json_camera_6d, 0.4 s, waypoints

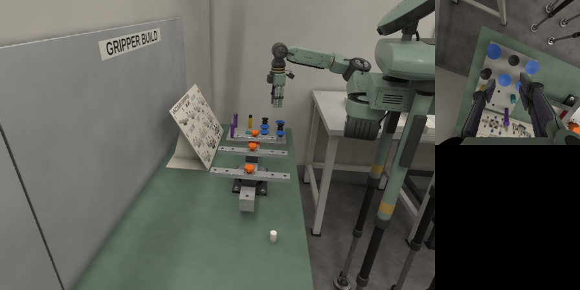R 289 -215 1410, 1 89 45, 20 44 -88, 47. Base. Camera 644, -1 -89 -45
{"arm": {"position": [0.289, -0.215, 1.410], "rotation": [0.979, -0.103, 0.174, 0.202, 0.440, -0.875], "gripper": 0.047}, "base": [0.000, 0.000, 0.000]}

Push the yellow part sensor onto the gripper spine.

{"arm": {"position": [0.191, -0.218, 1.492], "rotation": [0.844, -0.251, 0.474, 0.536, 0.376, -0.756], "gripper": 0.037}, "base": [0.000, 0.000, 0.000]}
